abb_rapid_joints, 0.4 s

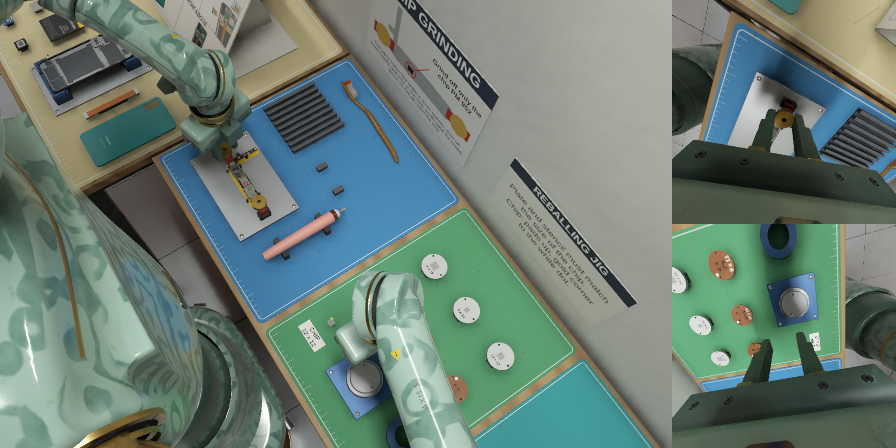R joints 66 49 -89 122 -148 100 -46, 348 -189 118, 1 0 -100, -100 0 -1, 34. L joints 47 54 -79 117 81 -93 -163, 332 240 49, 0 0 -100, 97 26 0, 25. Torso joints 405. Base. Camera 189 -283 990, 23 29 -93, 84 -55 3
T_ROB_R: MoveAbsJ [65.6,48.6,-88.8,121.9,-148.2,99.9,-45.6], vmax, fine, tool0;
T_ROB_R: g_MoveTo 34.2;
T_ROB_L: MoveAbsJ [47.0,54.3,-79.1,116.9,80.8,-93.0,-163.2], vmax, fine, tool0;
T_ROB_L: g_MoveTo 24.5;
Set_torso [404.6];
Set_base [0.0,0.0,0.0];

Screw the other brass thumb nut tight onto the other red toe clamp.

T_ROB_L: MoveAbsJ [47.0,54.3,-79.2,117.0,80.9,-93.2,-163.1], vmax, fine, tool0;
T_ROB_L: g_MoveTo 39.5;
Set_base [0.0,-0.1,0.0];
